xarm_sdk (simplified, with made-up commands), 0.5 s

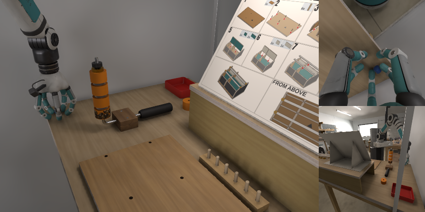R 586 73 15, -1 0 -100, 74 68 -1, 45, tips 0 -31 146, 30 -10 146, 17 24 146, -18 25 145, -29 -9 145. Base. Camera -90 -503 455, 85 26 -45, 29 -96 0
arm.set_servo_cartesian([586.5, 73.4, 15.2, -179.7, -0.1, 132.6])
arm.set_gripper_position(241)
arm.move_thumb(0.0, -31.2, 146.0)
arm.move_index(29.7, -9.5, 145.7)
arm.move_middle(17.3, 23.9, 145.6)
arm.move_ring(-18.0, 24.7, 145.4)
arm.move_little(-28.9, -9.5, 145.3)
base.move(0.0, 0.0, 0.0)

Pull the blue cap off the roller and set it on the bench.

arm.set_servo_cartesian([589.0, 75.8, 15.3, -179.7, -0.1, 132.6])
arm.set_gripper_position(168)
arm.move_thumb(0.0, -23.3, 144.9)
arm.move_index(21.5, -6.9, 144.7)
arm.move_middle(12.0, 16.4, 144.8)
arm.move_ring(-13.0, 18.1, 144.5)
arm.move_little(-21.3, -6.9, 144.6)
